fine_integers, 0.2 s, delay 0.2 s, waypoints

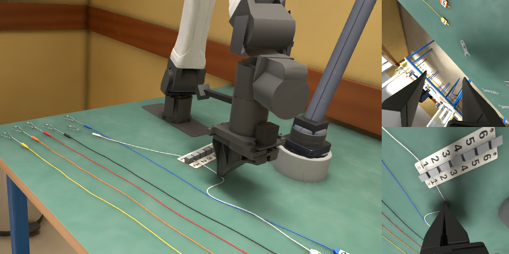R 158 -56 13, -1 4 -100, -100 4 1, 0. L 298 316 114, 71 -18 -68, -31 79 -54, 75. Camera 596 318 319, -64 -67 -38, -75 65 12
15843,-5558,1280,-21658,22479,560,0,29761,31564,11365,-6655,22848,-5300,7500

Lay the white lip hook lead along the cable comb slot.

15766,-5576,1319,-21733,22394,567,480,29757,31566,11365,-6655,22848,-5300,7500
